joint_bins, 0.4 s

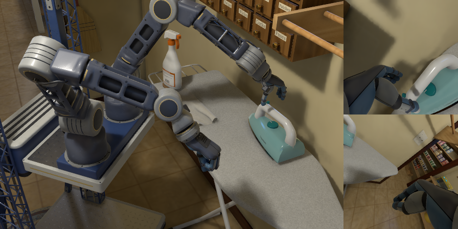R joints 82 32 85 114 126 -33 -149, 675 -240 1099, 0 0 -100, 100 -2 0, 0, tips 11 33 104, 16 41 105, 5 36 60, -8 34 54. L joints 7 27 10 95 -55 44 81, 774 225 1059, -1 8 -100, -69 -72 -5, 65, tips 13 0 105, 18 -78 106, 3 -78 105, -10 -79 102. Torso joints 538. Camera 889 -1002 1825, -31 76 -57, 93 37 -2

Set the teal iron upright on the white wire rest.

128 128 128 128 128 128 128 0 128 128 128 128 128 128 128 128 128 128 128 128 125 135 128 119 128 131 127 207 128 128 128 128 128 128 128 128 128 128 128 128 128
